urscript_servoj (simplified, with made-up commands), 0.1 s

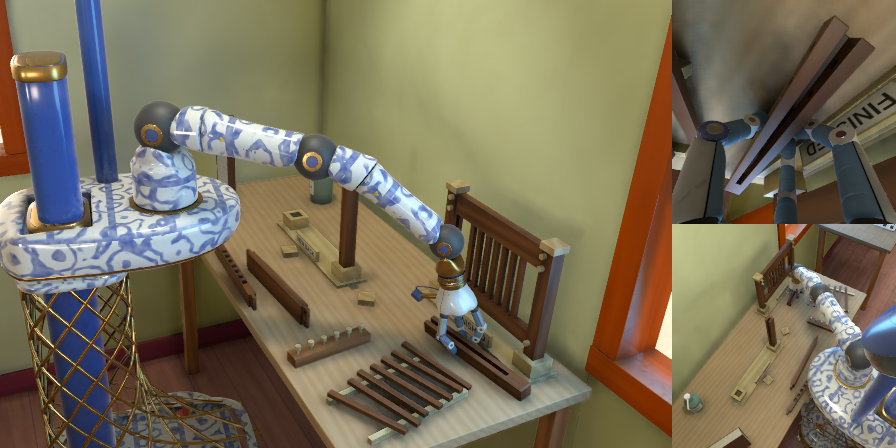R joints 27 89 -8 35 12 41 -50, 655 -340 722, 22 -12 -97, 94 28 18, 24, tips 0 -29 147, 10 12 142, -10 12 142. Torso joints 591. Base. Camera -57 -1470 1635, 30 85 -44, 95 -32 4
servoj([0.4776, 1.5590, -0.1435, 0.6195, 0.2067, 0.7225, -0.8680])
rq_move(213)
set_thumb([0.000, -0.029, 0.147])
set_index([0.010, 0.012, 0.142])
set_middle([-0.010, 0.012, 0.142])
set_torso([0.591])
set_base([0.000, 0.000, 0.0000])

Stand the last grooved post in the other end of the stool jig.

servoj([0.4755, 1.5333, -0.1426, 0.6506, 0.2062, 0.7169, -0.8699])
rq_move(239)
set_thumb([0.000, -0.003, 0.136])
set_index([0.009, -0.007, 0.137])
set_middle([-0.009, -0.006, 0.137])
